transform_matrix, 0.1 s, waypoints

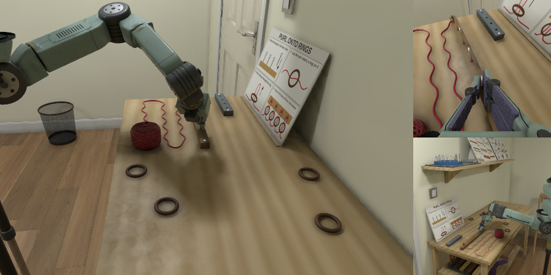R 712 -224 54, 52 44 -73, 65 -76 0, 5. Base. Camera 221 -908 462, 53 70 -49, 81 -59 4
matrix: 0.559 0.646 0.520 0.712 0.477 -0.763 0.435 -0.224 0.678 0.005 -0.735 0.054; gripper: 0.005
base: 0.000 0.000 0.000

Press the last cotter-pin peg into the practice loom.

matrix: 0.574 0.644 0.506 0.712 0.478 -0.765 0.432 -0.223 0.665 -0.006 -0.747 0.055; gripper: 0.000
